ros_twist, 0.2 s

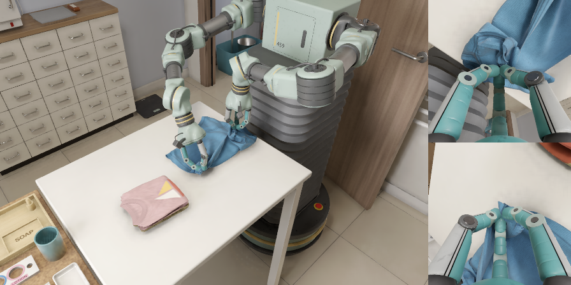R 582 56 884, 2 51 -86, 0 -86 -51, 2, tips 0 -5 147, 8 7 147, -8 6 147. L 378 8 922, -1 -7 -100, 97 -25 1, 0, tips 0 8 147, 7 -5 148, -7 -5 148. Base. Camera 1070 662 1642, -51 -57 -65, -74 67 0

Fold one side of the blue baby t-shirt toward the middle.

right_twist: {linear: {x: 0.004, y: -0.017, z: -0.017}, angular: {x: 0.17, y: -0.04, z: 0.01}}
right_gripper: {position: 0.033}
right_thumb: {thumb_x: 0.000, thumb_y: 0.000, thumb_z: 0.000}
right_index: {index_x: 0.000, index_y: 0.000, index_z: 0.000}
right_middle: {middle_x: 0.000, middle_y: 0.000, middle_z: 0.000}
left_twist: {linear: {x: 0.001, y: -0.053, z: -0.055}, angular: {x: 0.00, y: 0.00, z: 0.00}}
left_gripper: {position: 0.037}
left_thumb: {thumb_x: 0.000, thumb_y: 0.000, thumb_z: 0.000}
left_index: {index_x: 0.000, index_y: 0.000, index_z: 0.000}
left_middle: {middle_x: 0.000, middle_y: 0.000, middle_z: 0.000}
cmd_vel: {linear: {x: 0.000, y: 0.000}, angular: {z: 0.00}}
